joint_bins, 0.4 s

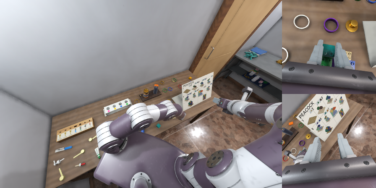R joints 30 -1 19 123 94 21 64, 460 -325 419, 71 1 -70, 1 -100 0, 43. L joints -46 65 36 47 116 -45 132, 503 -71 87, 55 35 -76, 55 -84 0, 30. Torso joints 819. Base. Camera 8 25 906, 56 20 -80, 34 -94 0

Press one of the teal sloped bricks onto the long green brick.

128 127 128 129 129 128 127 117 128 120 131 133 127 127 128 118 128 128 128 128
